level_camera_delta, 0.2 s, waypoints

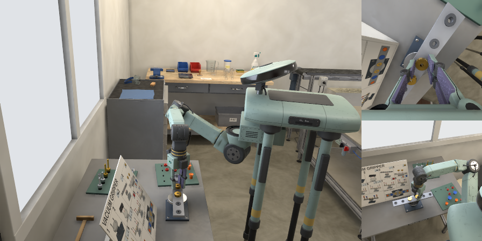R 14 740 1145, 0 100 0, 84 0 55, 28. Base. Camera 860, 1 36 93, 100 -4 0

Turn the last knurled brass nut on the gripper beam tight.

R501500500500489500508 B500500500
